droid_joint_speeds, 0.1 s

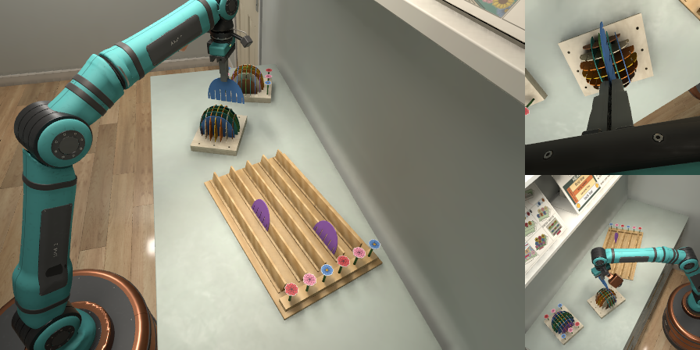R joints -47 21 59 -1 102 -115, 602 567 256, -1 -2 -100, -31 -95 2, 1. Base. Camera 636 -415 792, 7 70 -71, 100 -8 2

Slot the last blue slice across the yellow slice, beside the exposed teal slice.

[-0.13, 0.03, 0.18, -0.01, -0.26, 0.01, 1.00, 0.000, 0.000, 0.00]
